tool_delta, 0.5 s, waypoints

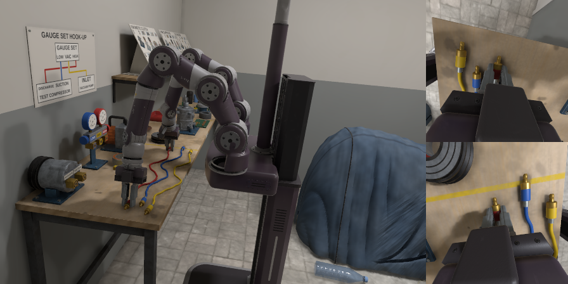R -180 531 1447, 3 95 31, 99 0 -11, 17. L -242 532 881, -3 97 -24, -99 0 11, 17. Base. Camera 1347, 3 32 95, 100 -8 0

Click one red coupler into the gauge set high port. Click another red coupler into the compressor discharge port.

R507498480501500496483 L505502481499500506483 B500500500
